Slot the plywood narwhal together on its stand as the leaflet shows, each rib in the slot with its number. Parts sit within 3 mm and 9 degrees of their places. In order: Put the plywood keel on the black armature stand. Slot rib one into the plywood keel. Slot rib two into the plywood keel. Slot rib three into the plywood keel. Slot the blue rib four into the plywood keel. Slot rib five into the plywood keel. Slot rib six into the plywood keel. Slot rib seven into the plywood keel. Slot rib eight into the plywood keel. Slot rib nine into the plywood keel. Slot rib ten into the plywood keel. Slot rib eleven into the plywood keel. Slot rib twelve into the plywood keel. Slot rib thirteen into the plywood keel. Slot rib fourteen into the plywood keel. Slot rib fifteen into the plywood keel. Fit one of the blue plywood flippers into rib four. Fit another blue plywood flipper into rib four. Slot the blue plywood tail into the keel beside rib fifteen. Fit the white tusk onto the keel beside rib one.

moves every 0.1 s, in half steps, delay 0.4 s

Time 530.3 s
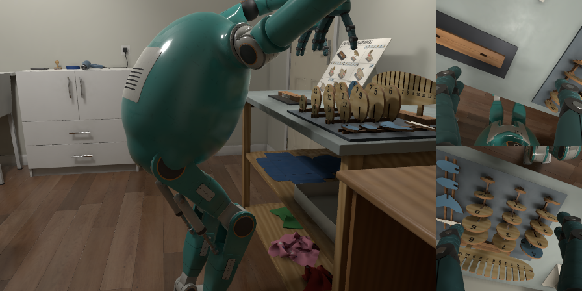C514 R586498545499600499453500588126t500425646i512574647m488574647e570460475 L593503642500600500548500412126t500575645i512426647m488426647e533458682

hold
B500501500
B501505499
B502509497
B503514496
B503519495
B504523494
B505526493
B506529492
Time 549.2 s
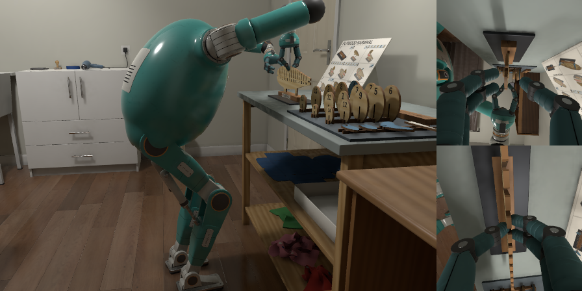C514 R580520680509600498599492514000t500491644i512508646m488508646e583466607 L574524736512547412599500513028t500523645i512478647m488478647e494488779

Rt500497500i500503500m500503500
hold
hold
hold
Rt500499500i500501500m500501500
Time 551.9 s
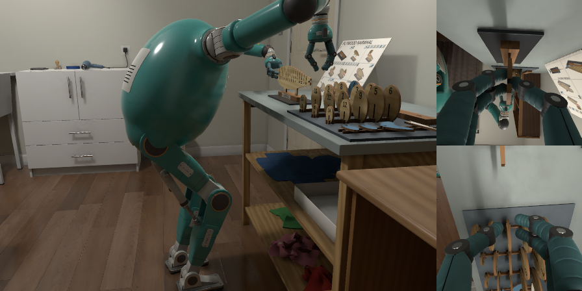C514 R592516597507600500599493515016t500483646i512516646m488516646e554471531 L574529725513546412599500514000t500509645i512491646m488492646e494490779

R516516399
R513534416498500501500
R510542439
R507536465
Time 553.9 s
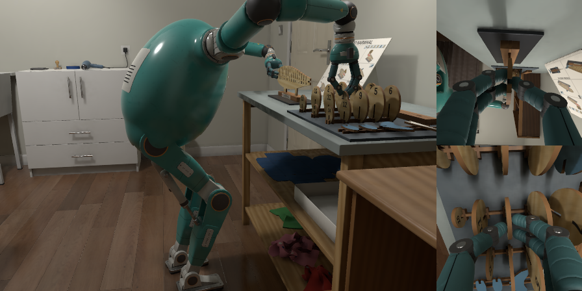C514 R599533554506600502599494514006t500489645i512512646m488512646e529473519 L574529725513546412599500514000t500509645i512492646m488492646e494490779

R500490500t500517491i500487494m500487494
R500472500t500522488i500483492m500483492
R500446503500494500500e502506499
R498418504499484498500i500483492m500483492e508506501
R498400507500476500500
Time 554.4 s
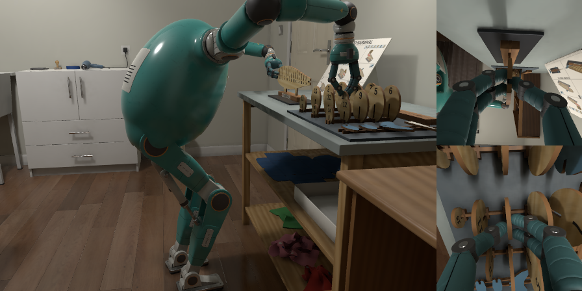C514 R599534554506600502599493514003t500490646i512509647m488510647e528473519 L574529725513546412599500514000t500509645i512492646m488492646e494490779

R499392508500474500500
R497398522500472500500
R493412545500470500500
R489436573498468501500
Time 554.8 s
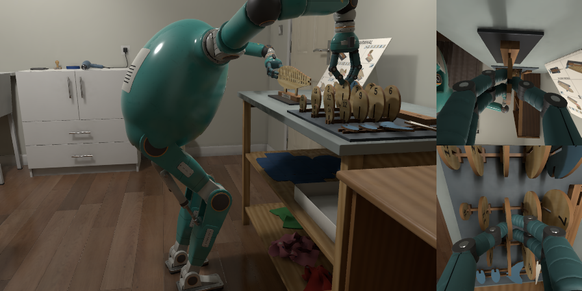C514 R599522554507600502598493520000t500492645i512509646m488509646e529473518 L574529725513546412599500514000t500509645i512492646m488492646e494490779

R487468594498470501500
R485490608500472500500
R484498611500474500500
R483498609500474500500
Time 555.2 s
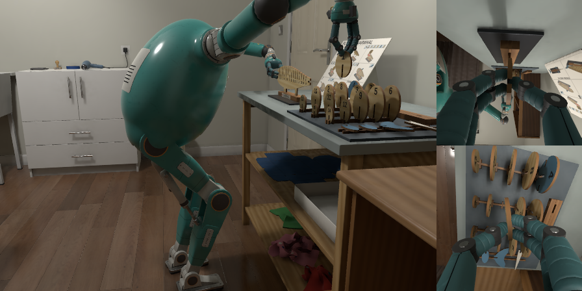C514 R597499562506600504590492543000t500492645i512509646m488509646e539471522 L574529725513546412599500514000t500509645i512492646m488492646e494490779

R483496609503474500500e557486545
R483498609503474500500e558482552
R483496609502474499500e559482561
R483498609500474500500e560482568
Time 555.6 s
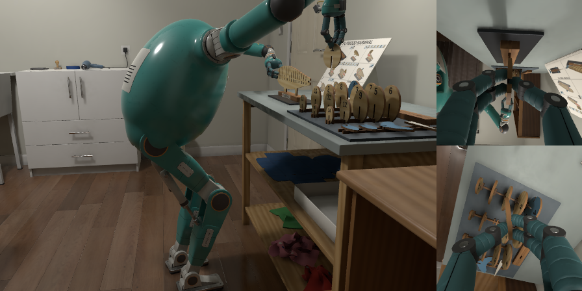C514 R594496585506600504579493561000t500492645i512509646m488509646e551469530 L574529725513546412599500514000t500509645i512492646m488492646e494490779

R483498609501476502500
R483498609503476500500
R485498608502474499500
R485496608502474499500
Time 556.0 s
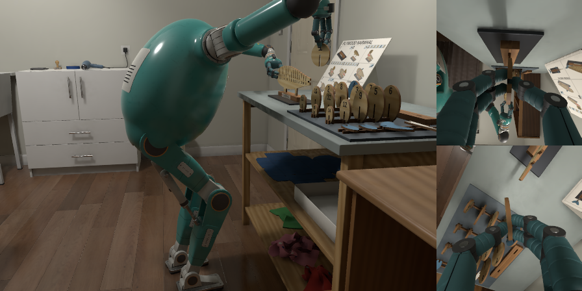C514 R590495608505600505566493575000t500492645i512509646m488509646e564466543 L574529725513546412599500514000t500509645i512492646m488492646e494490779

R483496609500474500500
R483496609500474500500e530486595
R483498609502474499500e522486598
R485498608502474499500e516490600
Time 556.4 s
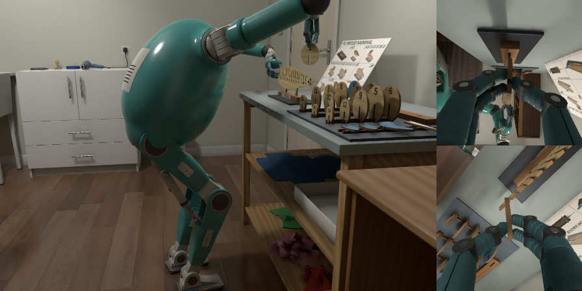C514 R587495629504600506552493585000t500492645i512509646m488509646e573463557 L574529725513546412599500514000t500509645i512492646m488492646e494490779

R483498609502474499500e510494602
R483496609502474499500e502494605
R483496609502474499500e494494604
R483496609500474500500e485496602
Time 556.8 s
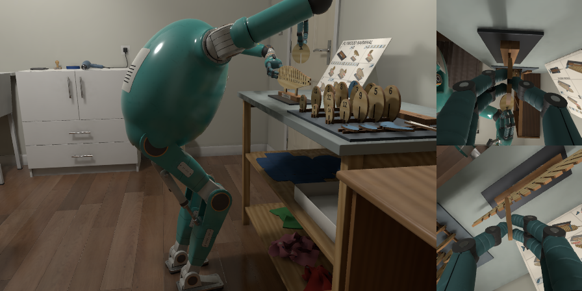C514 R583494656502600507532493594000t500492645i512509646m488509646e581460584 L574529725513546412599500514000t500509645i512492646m488492646e494490779

R485498608500474500500e478498605
R485498608502474499500e469498604
R483498609502474499500
R484504603502476499500
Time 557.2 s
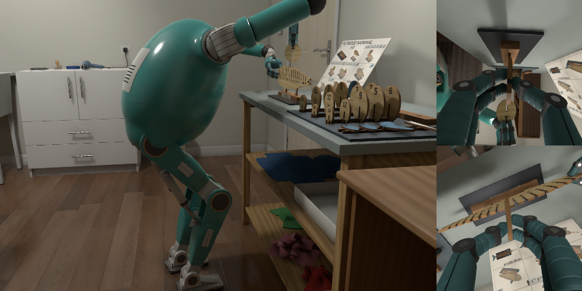C514 R580493680501600508513492599000t500492645i512509646m488509646e580459607 L574529725513546412599500514000t500509645i512492646m488492646e494490779

R486514592502480499500
R489520573502488499500
R493520545
R498516521
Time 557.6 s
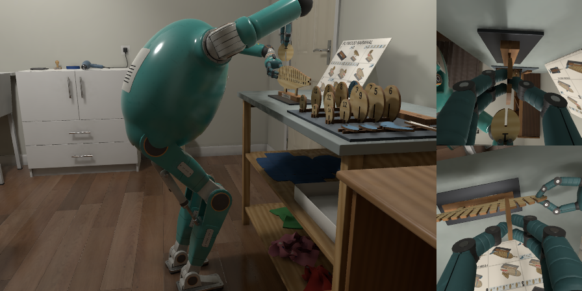C514 R577493700499600507496493600000t500492645i512509646m488509646e574459625 L574529725513546412599500514000t500509645i512492646m488492646e494490779

R500508507
hold
hold
R503502500
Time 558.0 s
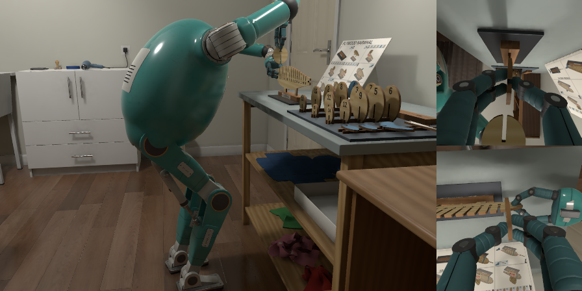C514 R574497716499600507486493599000t500492645i512509646m488509646e566462641 L574529725513546412599500514000t500509645i512492646m488492646e494490779

R503506500
R503510500
R504510499500502500500
R504512499
R501516502
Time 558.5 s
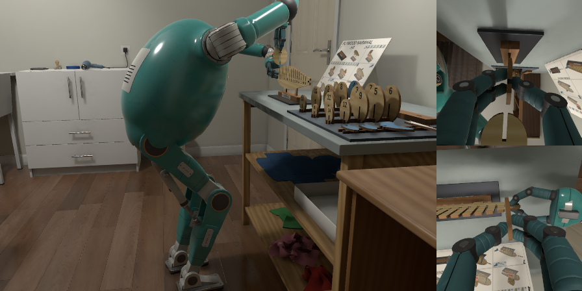C514 R574498717499600508486492599000t500492645i512509646m488509646e565462642 L574529725513546412599500514000t500509645i512492646m488492646e494490779

R500528500
R500540500e513512491
R500542500
R500540500
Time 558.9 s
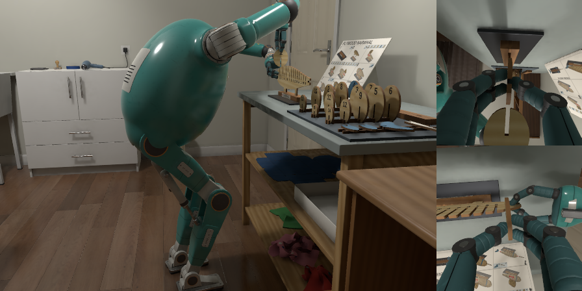C514 R575501717499600508487492599000t500492645i512509646m488509646e567464641 L574529725513546412599500514000t500509645i512492646m488492646e494490779

R500536500
R500532500
R500528500
R500524500
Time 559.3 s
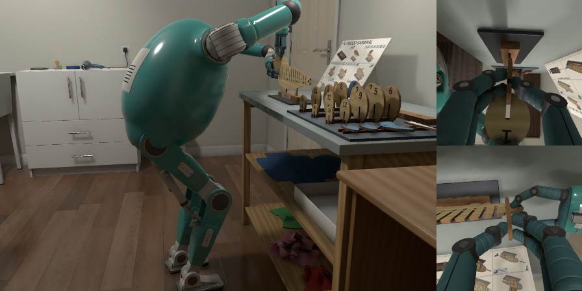C514 R575507717499600508487492599000t500492645i512509646m488509646e569466640 L574529725513546412599500514000t500509645i512492646m488492646e494490779

R502516499
hold
hold
hold
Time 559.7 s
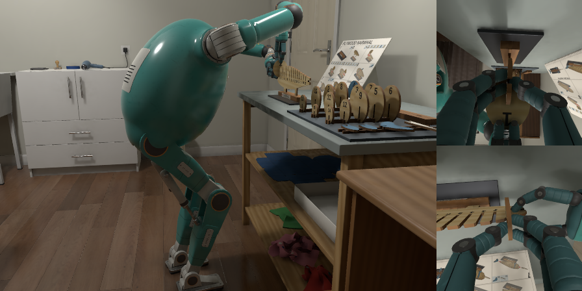C514 R575513717499600508487492599000t500492645i512509646m488509646e571469639 L574529725513546412599500514000t500509645i512492646m488492646e494490779

R500504500t500510495i500491496m500491496
Rt500501500i500499500m500499500
Rt500498500i500501500m500501500
R500502500t500498500i500503500m500503500
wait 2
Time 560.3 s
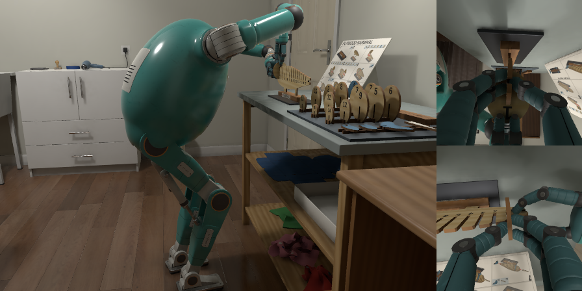C514 R575515717499600508487492599001t500491645i512509646m488509646e571470639 L574529725513546412599500514000t500509645i512492646m488492646e494490779

Rt500499500
Rt500499499
R498486501504500502500t500495500i500504500m500503500
R500462503511498502500
R499458508513498501500m500503500
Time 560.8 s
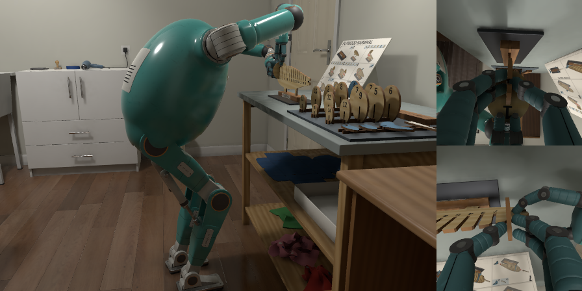C514 R575515717499600508487492599006t500489645i512512647m488512646e571471639 L574529725513546412599500514000t500509645i512492646m488492646e494490779

R497478520510498500500t500498500
R497498522506498501500t500499500
R498506511503500500500
R500514503
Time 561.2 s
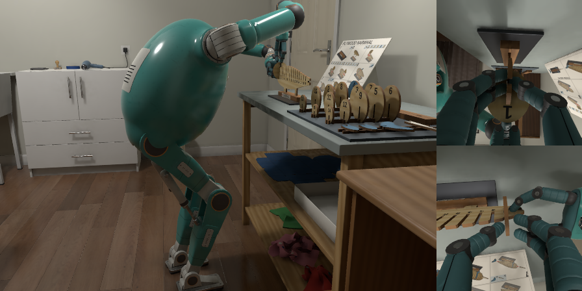C514 R575510718498599514486486598014t500484645i512515647m488515646e572469637 L574529725513546412599500514000t500509645i512492646m488492646e494490779

R500520500
R500528500
R500536500
R502536499t500498501
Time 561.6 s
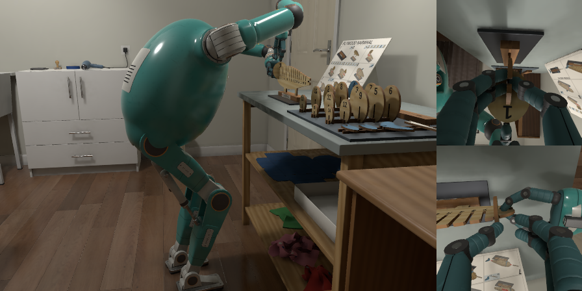C514 R574510721498599517486483598015t500483645i512516647m488515646e571469638 L574529725513546412599500514000t500509645i512492646m488492646e494490779

R502530496
R500520497t500496502e505504494
hold
R502510499t500493503
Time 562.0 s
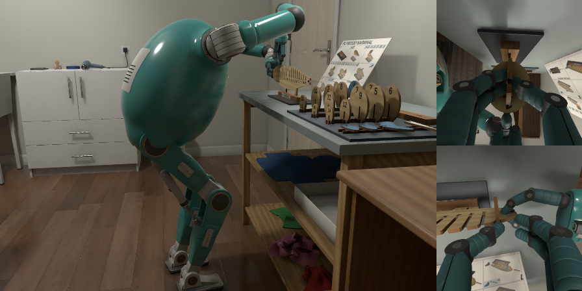C514 R574516721498599517486483598013t500485644i512516647m488515646e573473638 L574529725513546412599500514000t500509645i512492646m488492646e494490779

Rt500492503
Rt500491504
R502500496500504500500t500490504
R501484492498510501500t500489504
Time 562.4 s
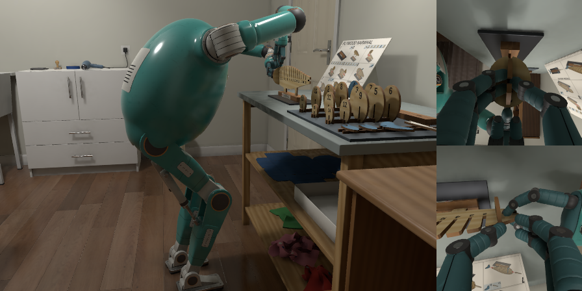C514 R574517721498599517486483597011t500487643i512516647m488515646e573473637 L574530725513546412599500514000t500509645i512492646m488492646e494490779

R504470472498518501500t500489504
R508462442498528501500t500498500
R512472415498534501500t500504498e534476421
R516492399498534504500t500506498e538486403
R517504394498534504500e535494395
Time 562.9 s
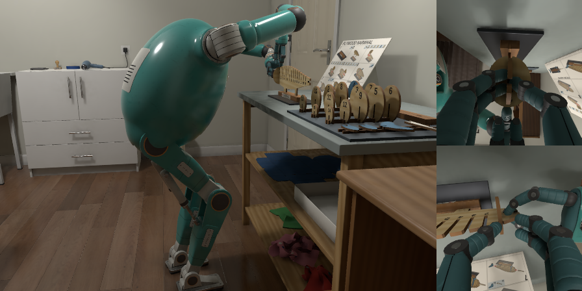C514 R575514718499599516493484598021t500478647i512516647m488516646e574471635 L574529725513546412599499514000t500509645i512492646m488492646e494490779

R515508392497534502500
R515508392497534502500
R515508392497534502500
R515508392497534502500e504498400
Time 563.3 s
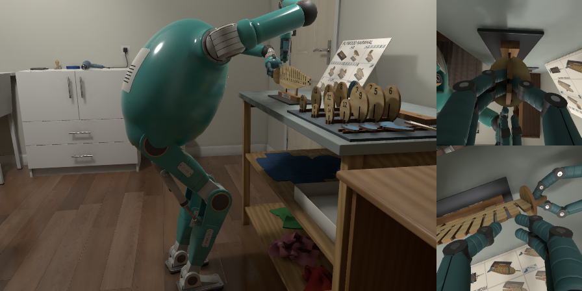C514 R578511697502599516518484597017t500482646i512516647m488516646e582467615 L574529725513546412599500514000t500509645i512492646m488492646e493490779

R515506392497534502500e496496399
R517508394497534502500e489496399
R517508394497534502500
R515506392497534502500
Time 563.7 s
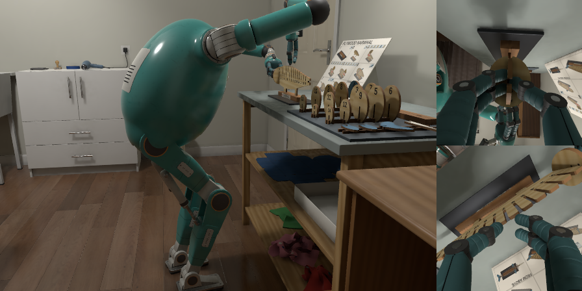C514 R581512674505599513543486589016t500483646i512516647m488516646e585467592 L574529725513546412599500514000t500509645i512492646m488492646e493490779

R515508392497534502500
R517508391497534502500
R518506393497532502500
R517506394497532502500
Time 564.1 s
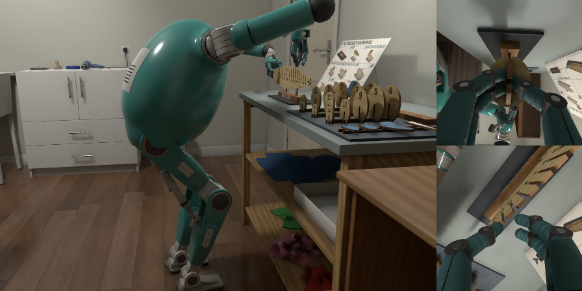C514 R584514653506599511562488577016t500483646i512516647m488516646e582467575 L574529725513546412599500514000t500509645i512492646m488492646e493490779

R517508394497534502500
R515508392497534502500
R515508392498534501500
R515508392498534501500
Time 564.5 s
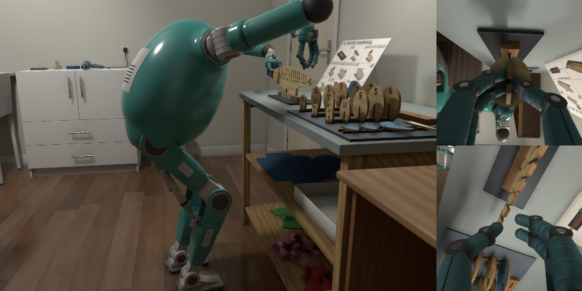C514 R588515629507599508580490560016t500483646i512516647m488516646e574469554 L574529725513546412599500514000t500509645i512492646m488492646e493490779

R517506394497534502500
R516510399497532502500
R513520409497526500500
R511526430497518500500
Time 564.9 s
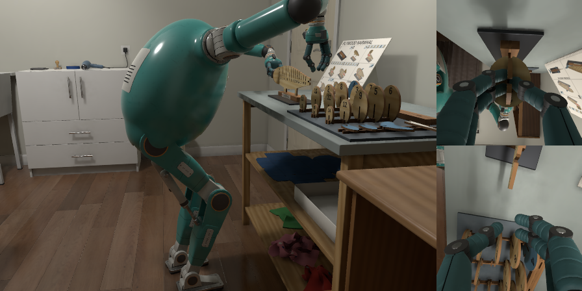C514 R591517603507600505594492534016t500483646i512516647m488516646e556471533 L574529725513546412599500514000t500509645i512492646m488492646e493490779

R508526460
R505520484
Lt500481490i500516492m500517492
R500502500
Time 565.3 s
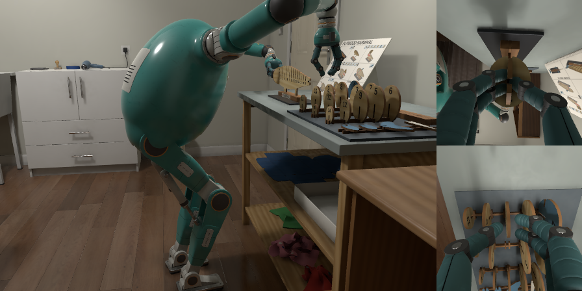C514 R594520585507600502598493516016t500483646i512516647m488516646e545471526 L574529725513546412599500514000t500509645i512492646m488492646e493490779

hold
hold
R500514500500502500500
R501528502t500501500
